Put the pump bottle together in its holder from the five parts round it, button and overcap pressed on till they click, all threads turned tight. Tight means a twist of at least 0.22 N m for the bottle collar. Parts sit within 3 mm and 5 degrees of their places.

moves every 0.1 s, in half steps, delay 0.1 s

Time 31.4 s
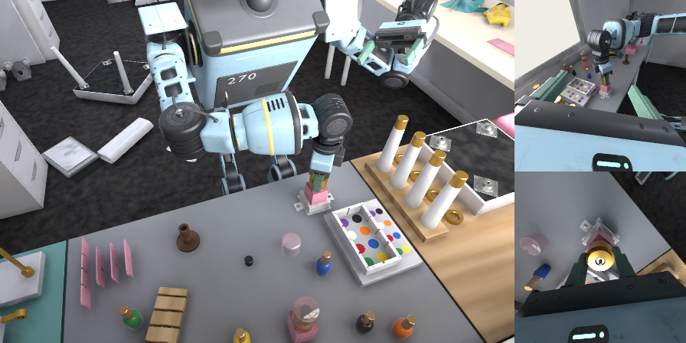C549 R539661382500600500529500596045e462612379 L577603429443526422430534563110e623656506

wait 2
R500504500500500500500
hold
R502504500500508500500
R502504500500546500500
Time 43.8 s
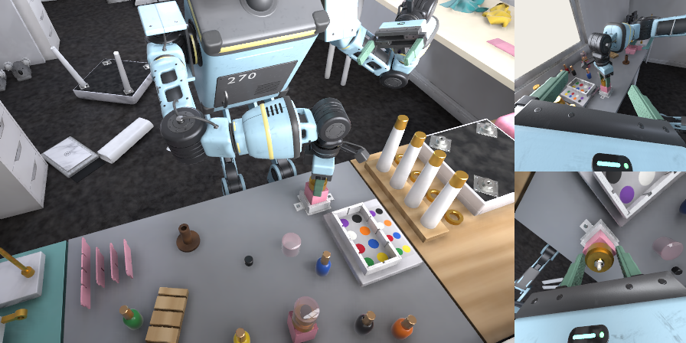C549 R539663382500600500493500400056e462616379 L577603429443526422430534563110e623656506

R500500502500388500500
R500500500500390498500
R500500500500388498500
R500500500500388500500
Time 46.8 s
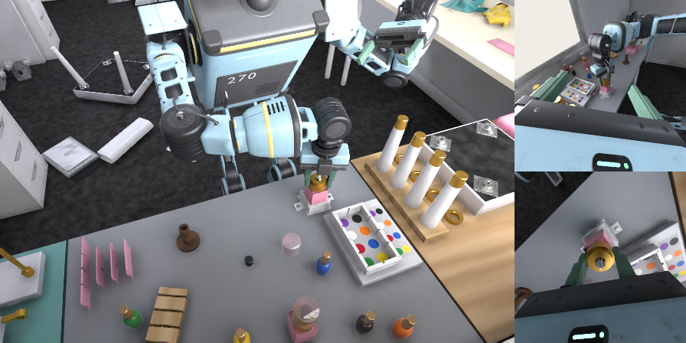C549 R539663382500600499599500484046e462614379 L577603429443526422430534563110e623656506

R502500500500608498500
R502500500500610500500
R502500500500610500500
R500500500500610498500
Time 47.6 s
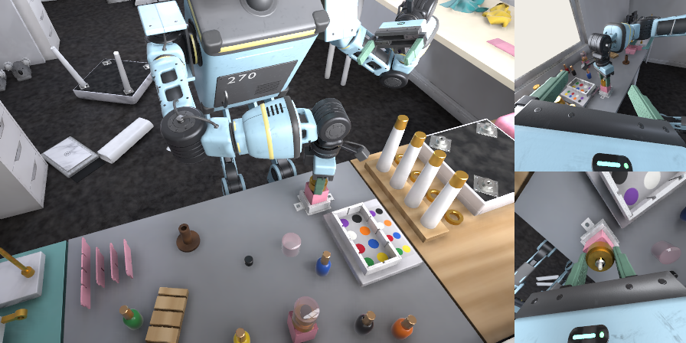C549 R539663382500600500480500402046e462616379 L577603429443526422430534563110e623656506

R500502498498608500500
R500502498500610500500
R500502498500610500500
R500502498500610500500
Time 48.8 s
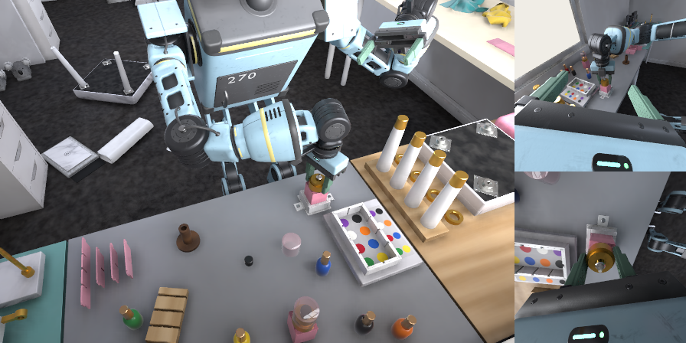C549 R539664382499600500443500582046e463623380 L577603429443526422430534563110e623656506

R504500500500528498500
hold
R504500498500508500500
hold
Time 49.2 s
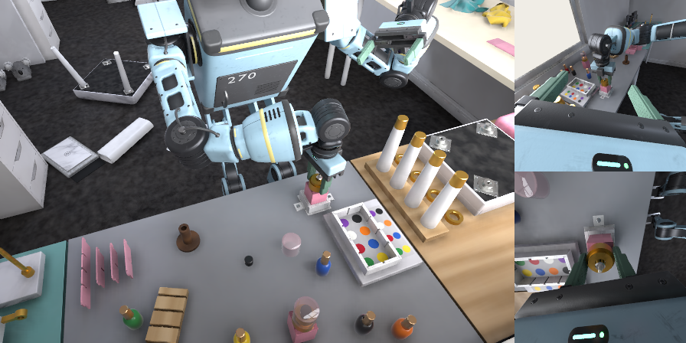C549 R539664382500600500453500588046e463623380 L577603429443526422430534563110e623656506

hold
R504500498500504498515
hold
hold
R500500502
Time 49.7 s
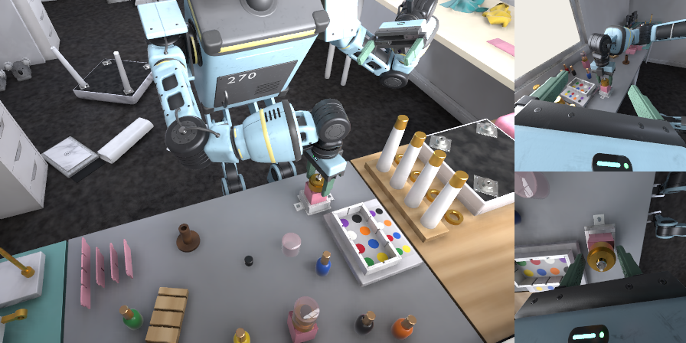C549 R540664382500600500454500589061e463623380 L577603429443526422430534563110e623656506

hold
hold
hold
R500500500500458500500
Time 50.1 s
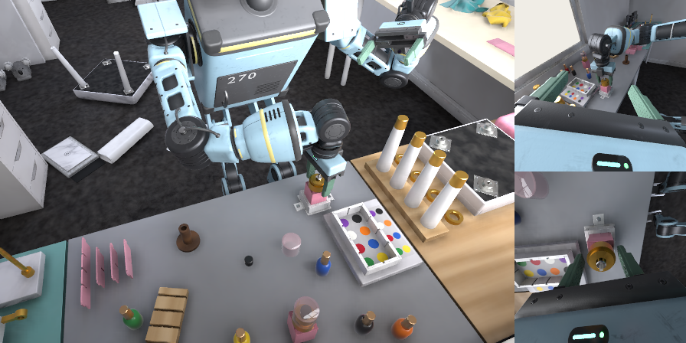C549 R540664382500600500455500589061e463623380 L577603429443526422430534563110e623656506

R500500500500418500500
R500500500500402500500
R500500500500402500500
R500500498498400500500
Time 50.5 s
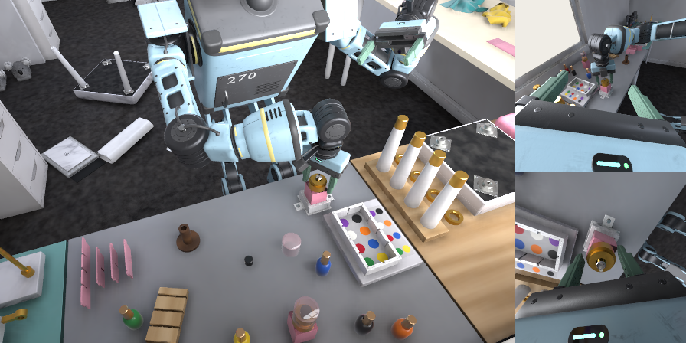C549 R540664382500600500414500550061e463622380 L577603429443526422430534563110e623656506

R500496500500406500500
R500482500500440500500
R500464500
R494446497e493454493
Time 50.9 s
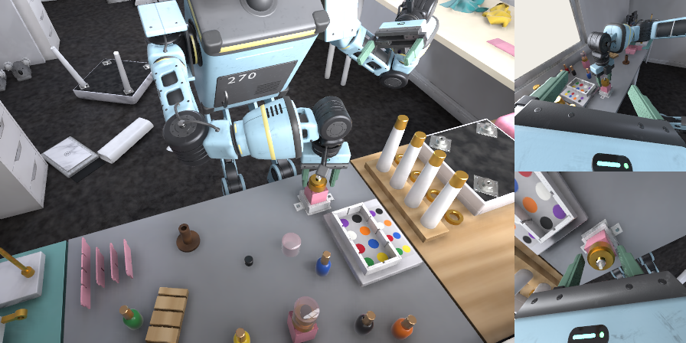C549 R540661382500600499400500499061e463619380 L577603429443526422430534563110e623656506

R485440491498498498495e483444490
R461464470490492497500
R439498450479486496495
R425520437475484494500
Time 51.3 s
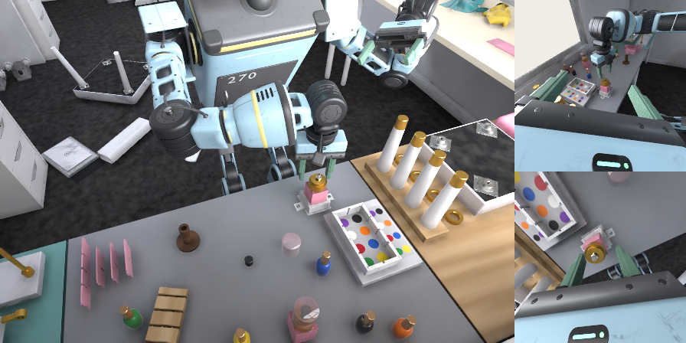C549 R534652377502600494400501495051e458610377 L577603429443526422430534563110e623656506

R423526436475482494496
R423528438475484494500
R423528438475484494496
R421528438475484494500
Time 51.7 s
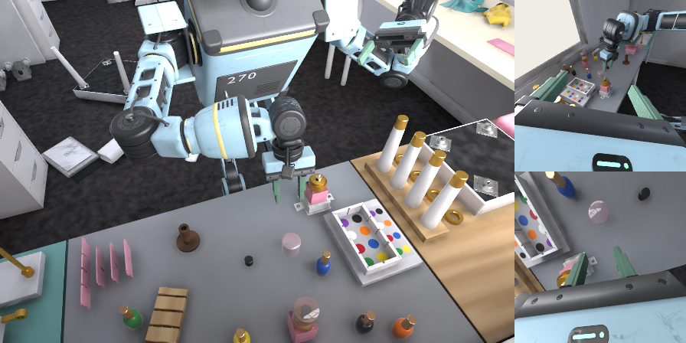C549 R518657364508597476402503482043e438612375 L577603429443526422430534563110e622656506

R421526438475484494495
R423526438475484494500e404508520
R427528439475482494500e410504523
R438536442475482494500e422512526
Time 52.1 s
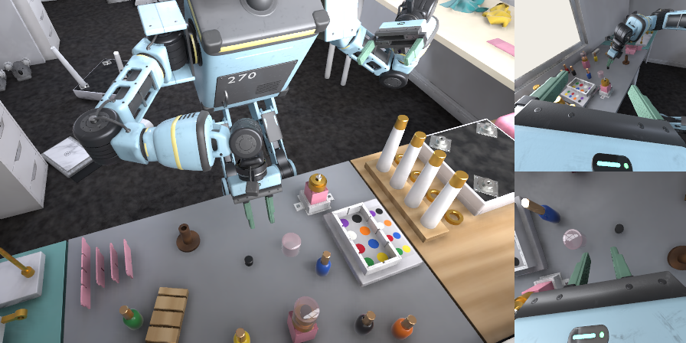C549 R501663350516590460405503469038e417615378 L577603429443526422430534563110e622656506

R452546449475484494500
R478544462481488496500
R496540480488492497497
R503522492494496499500
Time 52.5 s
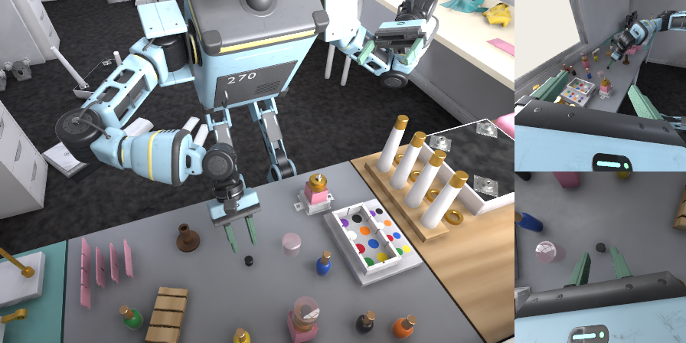C549 R493672340524583449409500458036e404619382 L577603429443526422430534563110e623656506

R502508498
hold
R500500500
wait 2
R503508494
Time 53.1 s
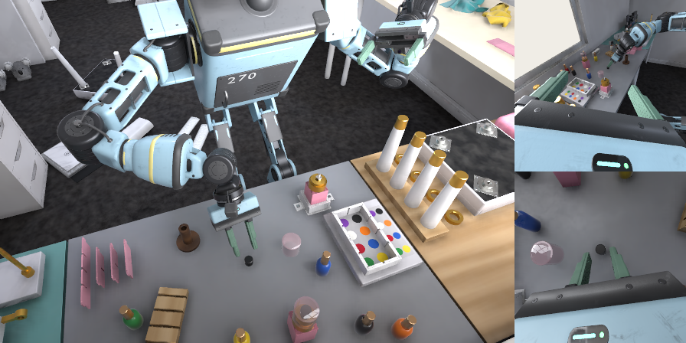C549 R493674340524582448410500457035e404620383 L577603429443526422430534563110e623656506

R505518487
R509524485
R508526483498500500500
R507522485
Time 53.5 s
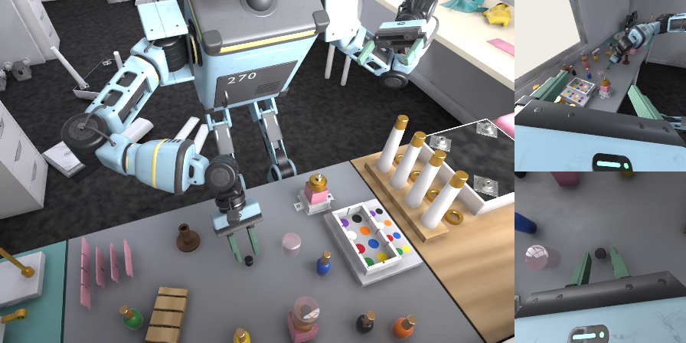C549 R495678337524582448409500457035e405622382 L577603429443526422430534563110e623656506

R503518490
R504510496
hold
hold
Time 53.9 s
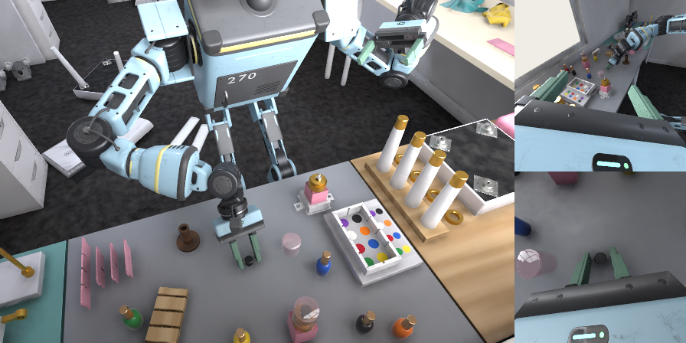C549 R495681335524581447409499458035e407624382 L577603429443526422430534563110e623656506

hold
R500500500500500500474
hold
hold
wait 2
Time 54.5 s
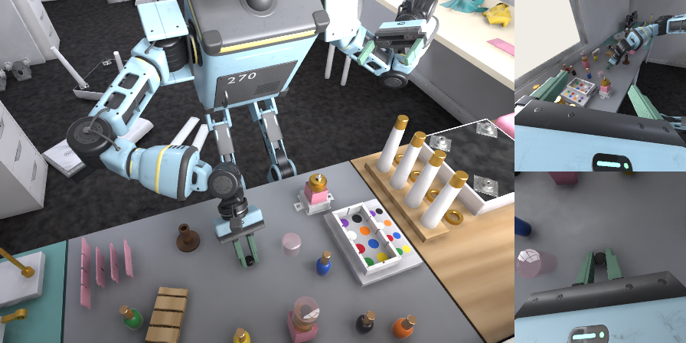C549 R495681335524581447409499458020e407624382 L577603429443526422430534563110e623656506

hold
R500488500
R500466502
R512450515500496500500
R532446539500488500500e513472491
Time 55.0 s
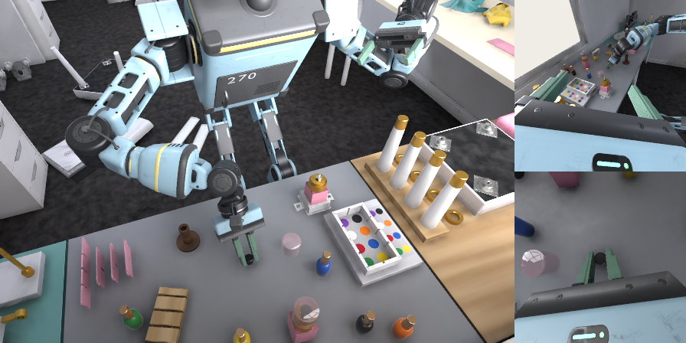C549 R495678335524581447410499457020e407623382 L577603429443526422430534563110e623656506

R551450561500482500500
R558456570502480500500
R558460570502480500500
R558460570500480500500
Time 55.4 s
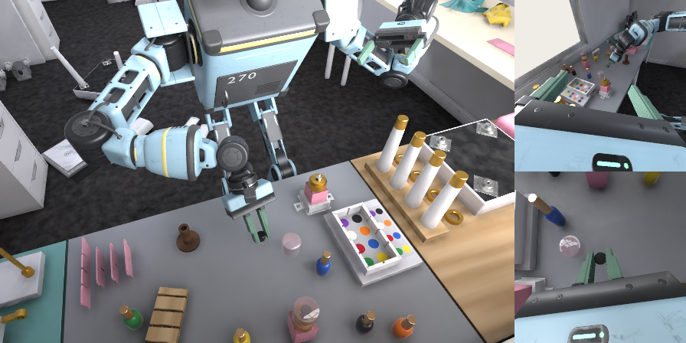C549 R505667347530581450415500448020e410618380 L577603429443526422430534563110e623656506

R558460570500480500500e541480486
R560460570500480500500
R558462572500480500500
R558462572500480500500
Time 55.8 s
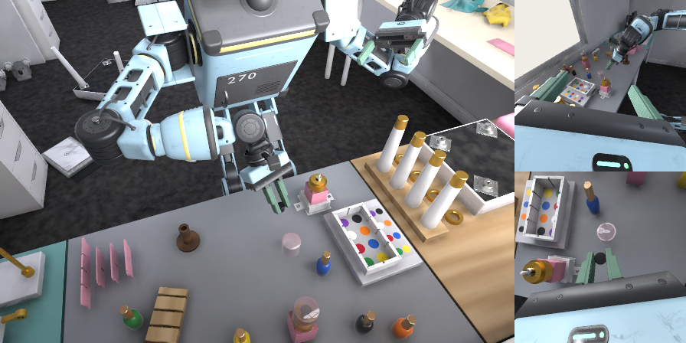C549 R517659362537581455424500436020e419615377 L577603429443526422430534563110e623656506

R558462570500480500500
R560460570500478500500e559474492
R551464563502480500500
R539472550502486500500
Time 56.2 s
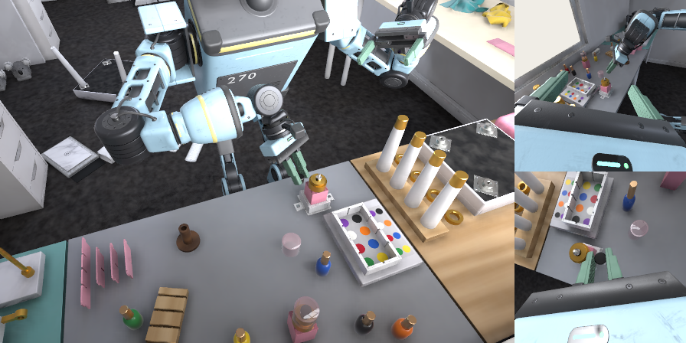C549 R531649379544581462436499423020e435610375 L577603429443526422430534563110e623656506

R525484532500492500500
R511492513
hold
hold
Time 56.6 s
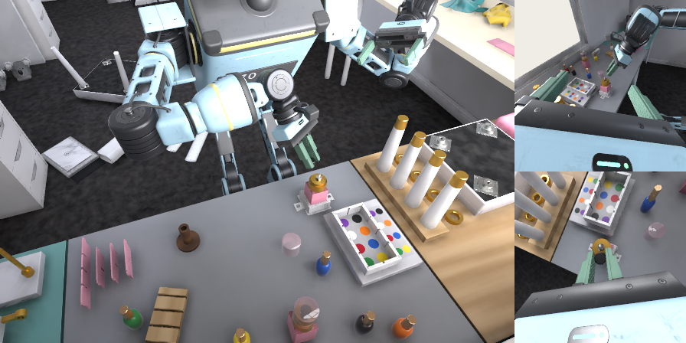C549 R535646385546582465440499420020e439609375 L577603429443526422430534563110e623656506

hold
R507502493
R517504486
R522506484
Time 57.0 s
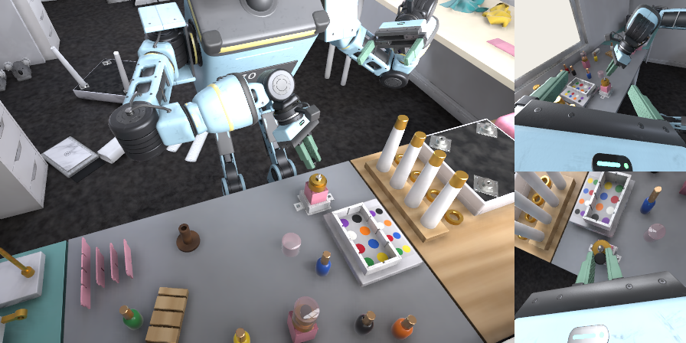C549 R536646384546582465440499420020e439609375 L577603429443526422430534563110e623656506

R520508484
R517510488
R511512493
R506512495
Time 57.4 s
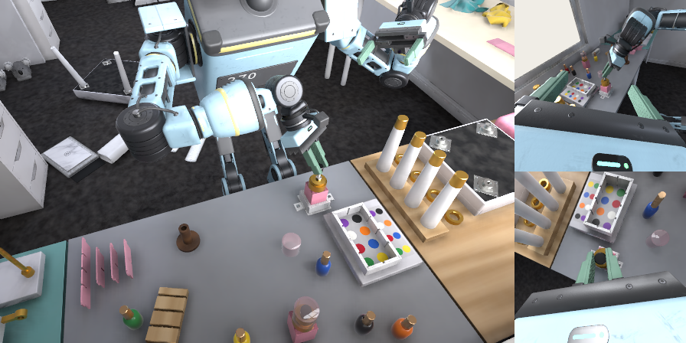C549 R540648381546582465440500420020e442610375 L577603429443526422430534563110e623656506

R502512498
R500512500
R500512500
R500510500
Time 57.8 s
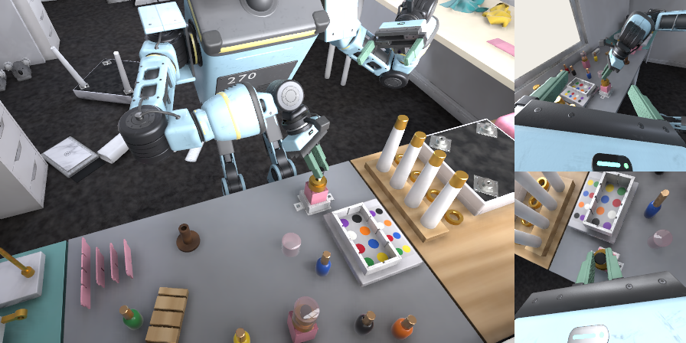C549 R541651381546582465440499420020e442611375 L577603429443526422430534563110e623656506

R500510498
hold
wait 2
R500510500
R500518500
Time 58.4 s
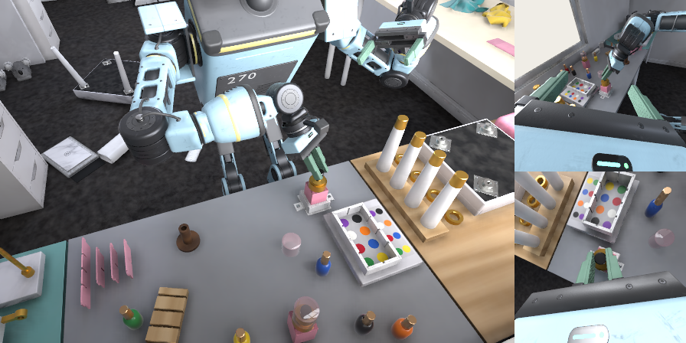C549 R541652381546582465440499420020e442613375 L577603429443526422430534563110e623656506

R500526498
R502534498e498508500
R502536498e504510502
R502538498e504514502
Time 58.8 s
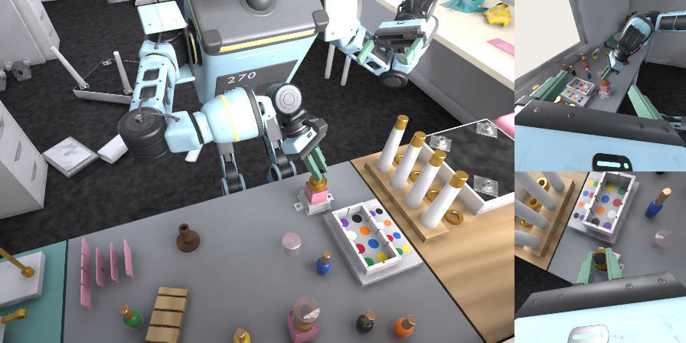C549 R541653381547580464440500420020e442613375 L576603430443526422430534563110e622656506

hold
hold
R500526498
R500516498
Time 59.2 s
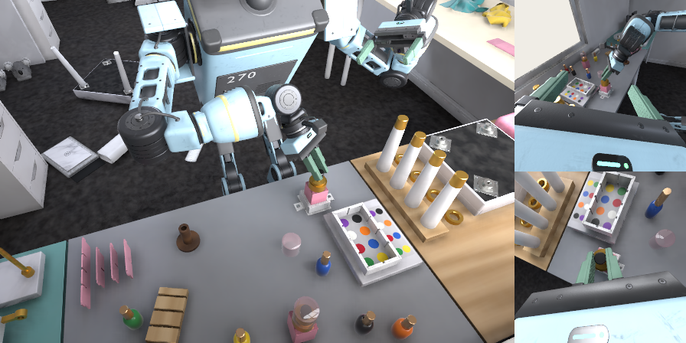C549 R541653381548580463440499420020e442613375 L576603430443526422430534563110e622656506

R500508500
R498500500
R498492500
R500486500
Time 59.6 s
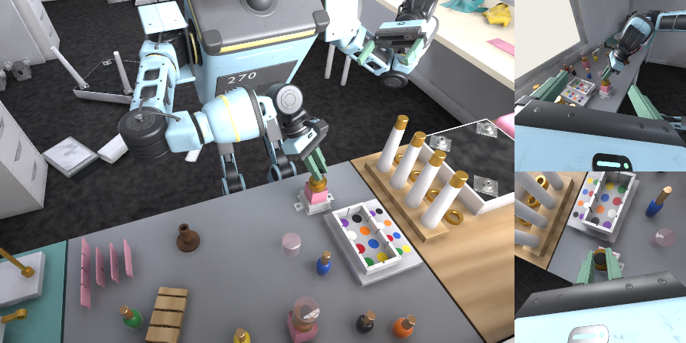C549 R541653381546581465440500420020e442612375 L577603429443526422430534563110e622656506

R500486500
hold
hold
hold
R498504500
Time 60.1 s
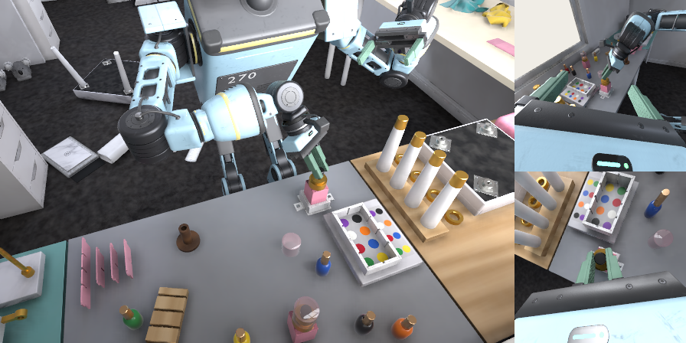C549 R541651381546582465440500420020e442611375 L577603429443526422430534563110e622656506

R498510500
R500510500
R500506500500500500515
hold
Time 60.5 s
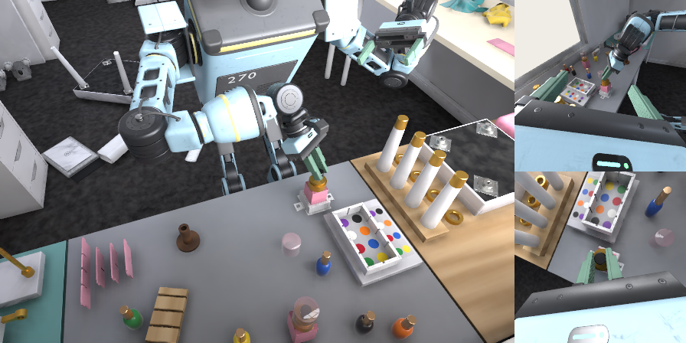C549 R541652381546581465440500420021e442612375 L577603429443526422430534563110e622656506

hold
hold
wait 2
R493488507
R483474508500500500504
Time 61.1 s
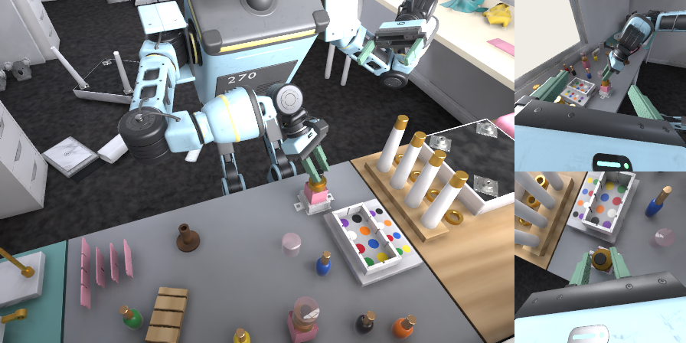C549 R541652381546581465440500420035e442613375 L577603429443526422430534563110e622656506

R467466493500504500500
R455468472500508500508
R448482447500512500500e448484501
R448496429500514500506e444492504
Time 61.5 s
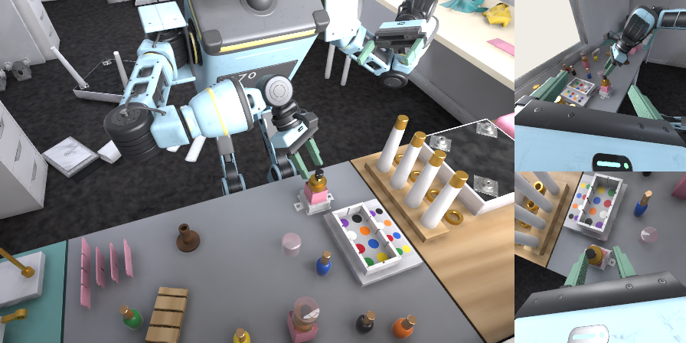C549 R533646378545581463437500423047e436610375 L577603429443526422430534563110e622656506

R448512421500516500500e444504506
R450526423500516500505
R455544432500516500500
R462556440500516500500
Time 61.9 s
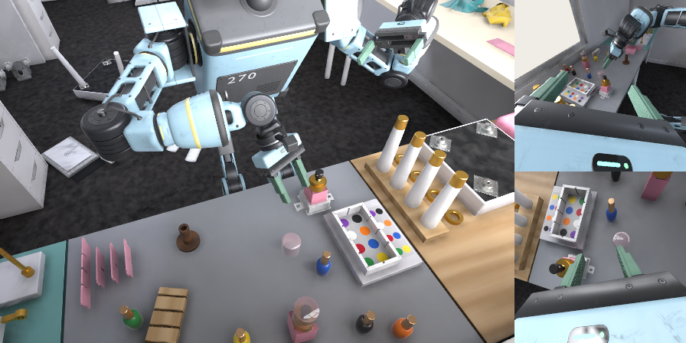C549 R522649361540581458428500430058e424610376 L577603429443526422430534563110e623656506

R473568449500514500500
R484570459500514500500
R495560472500512500500e504524502
R505542485498508500503
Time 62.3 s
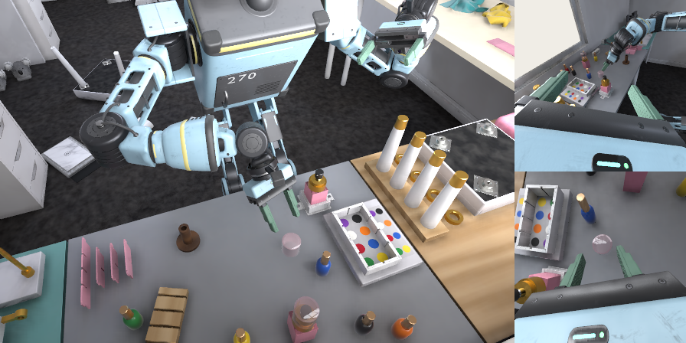C549 R517664351536582454421500439058e419617377 L577603429443526422430534563110e623656506

R503522494
hold
R500500500
hold
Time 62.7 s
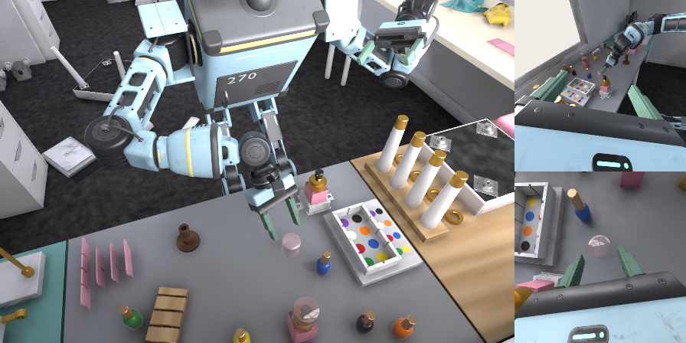C549 R517668350534581453420499440061e421620377 L577603429443526422430534563110e623656506

hold
hold
R505512493
R511524487
R514534482
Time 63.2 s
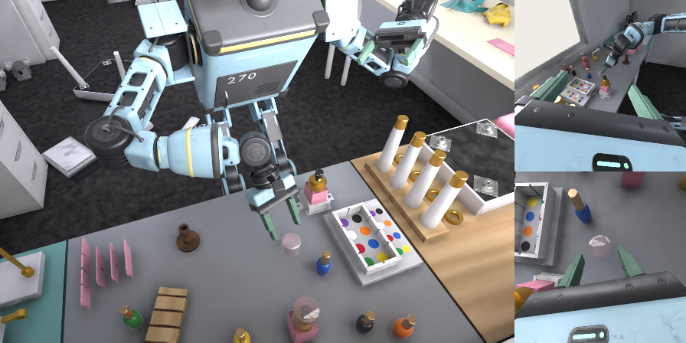C549 R518668349534581453420499440061e421620377 L577603429443526422430534563110e623656506

R514534478
R512530481
R509522487
R505512493
